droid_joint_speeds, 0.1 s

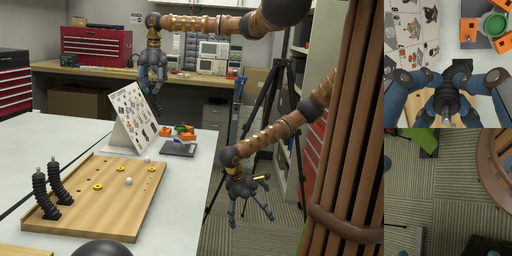R joints 5 36 -106 80 35 -104 -6, 360 17 619, 5 -52 -85, -13 84 -52, 195, tips 0 -110 179, 109 0 179, 0 109 179, -109 0 179. L joints -36 83 90 83 -83 -89 50, 779 290 1038, 0 0 -100, 12 -99 0, 27, tips 0 22 178, 23 0 179, 0 -24 178, -24 0 179. Torso joints 411. Base. Camera -601 907 1311, 82 -50 -28, -50 -86 7

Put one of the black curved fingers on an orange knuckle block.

[0.04, 0.02, -0.01, 0.08, 0.01, -0.06, 0.01, 0.00, 0.000, 0.000, 0.000, 0.000, 0.000, 0.000, 0.000, 0.000, 0.000, 0.000, 0.000, 0.000, -0.04, 0.05, -0.06, -0.40, -0.04, -0.01, 0.44, 0.94, 0.000, 0.000, 0.000, 0.000, 0.000, 0.000, 0.000, 0.000, 0.000, 0.000, 0.000, 0.000, -0.027, 0.000, 0.000, 0.00]
